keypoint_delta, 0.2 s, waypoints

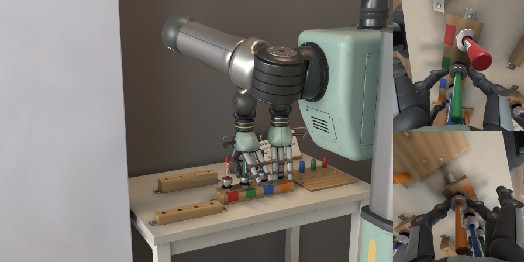R 255 581 1614, 0 100 -2, -2 -2 -100, 25, tips 0 -22 144, 23 78 145, 0 20 146, -23 80 145. L 140 581 1563, 0 100 -3, -53 2 85, 37, tips 0 28 145, 23 -103 129, 0 -26 147, -23 -100 132. Base. Camera 647, 0 27 96, 100 2 0

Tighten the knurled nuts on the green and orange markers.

R502498500501501504499500495t500499500i500500500m500501500r500500500 L500500500506499492496500507t500495500i500500500m500505500r500498498 B500500500
